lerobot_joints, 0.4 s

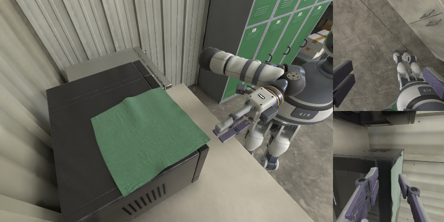R joints 146 60 73 125 -133 -110 -2, 424 -387 275, 68 -68 -27, 19 -19 96, 39. L joints 169 29 46 79 -35 -104 33, 338 221 272, 0 0 -100, 0 -100 0, 120. Torso joints 437. Camera 702 -455 662, -60 -20 -77, -28 96 -3
{"right_j1.pos": 146.5, "right_j2.pos": 59.6, "right_j3.pos": 72.9, "right_j4.pos": 125.1, "right_j5.pos": -132.9, "right_j6.pos": -109.9, "right_j7.pos": -1.7, "right_grip.pos": 32, "left_j1.pos": 169.5, "left_j2.pos": 29.1, "left_j3.pos": 45.7, "left_j4.pos": 78.9, "left_j5.pos": -35.3, "left_j6.pos": -104.4, "left_j7.pos": 32.5, "left_grip.pos": 100, "t1.pos": 436.7}

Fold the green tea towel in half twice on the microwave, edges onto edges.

{"right_j1.pos": 146.4, "right_j2.pos": 64.1, "right_j3.pos": 70.7, "right_j4.pos": 122.5, "right_j5.pos": -137.5, "right_j6.pos": -102.2, "right_j7.pos": -6.4, "right_grip.pos": 28, "left_j1.pos": 169.5, "left_j2.pos": 29.2, "left_j3.pos": 45.7, "left_j4.pos": 78.9, "left_j5.pos": -35.4, "left_j6.pos": -104.4, "left_j7.pos": 32.5, "left_grip.pos": 100, "t1.pos": 436.7}
